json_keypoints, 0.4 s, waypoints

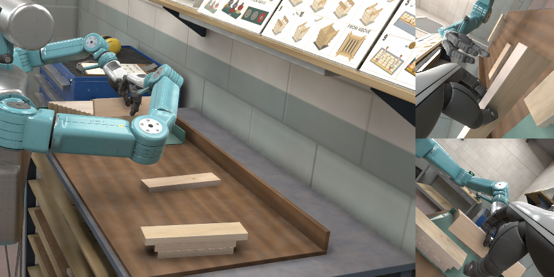R 485 121 189, -10 51 -85, -11 85 52, 69, tips 15 5 124, 21 89 126, 4 89 126. L 523 235 157, 38 -21 -90, -8 96 -26, 12, tips 15 -30 124, 21 -57 125, 4 -58 125. Base. Camera -123 -1660 696, 42 85 -31, 90 -42 10
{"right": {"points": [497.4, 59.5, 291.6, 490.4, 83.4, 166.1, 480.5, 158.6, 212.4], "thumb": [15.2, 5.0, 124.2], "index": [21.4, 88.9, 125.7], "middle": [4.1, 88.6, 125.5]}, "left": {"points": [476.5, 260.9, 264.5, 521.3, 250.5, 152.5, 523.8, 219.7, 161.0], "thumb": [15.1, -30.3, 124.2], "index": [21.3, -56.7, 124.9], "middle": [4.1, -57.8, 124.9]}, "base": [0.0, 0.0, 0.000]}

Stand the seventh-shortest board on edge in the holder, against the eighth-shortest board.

{"right": {"points": [446.2, 153.9, 263.3, 444.3, 140.3, 136.1, 439.6, 226.2, 157.9], "thumb": [14.9, 4.4, 124.3], "index": [21.5, 88.7, 125.8]}, "left": {"points": [508.5, 321.0, 229.7, 549.9, 326.4, 116.7, 550.4, 306.4, 117.7], "thumb": [16.4, -46.8, 119.2], "index": [20.4, -46.9, 121.4], "middle": [4.4, -52.5, 122.6]}, "base": [0.1, 0.0, 0.000]}
